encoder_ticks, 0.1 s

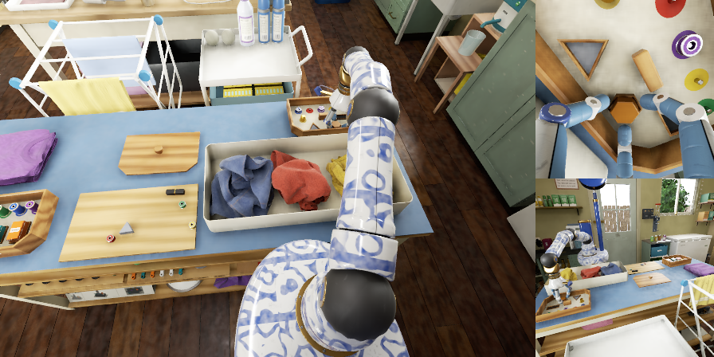R joints 18 70 5 43 -5 68 46, 677 -175 30, 0 1 -100, 50 -86 -1, 43, tips 0 -29 147, 25 15 147, -25 15 147. Torso joints 527. Base. Camera 10 144 738, 54 -5 -84, -10 -100 0
2252,2840,2108,2534,1992,2820,2567,43,0,-29,147,25,15,147,-25,15,147,527,0,0,2048

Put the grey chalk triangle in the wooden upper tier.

2251,2815,2108,2532,1994,2847,2566,33,0,-24,147,21,13,147,-21,12,147,527,0,0,2048
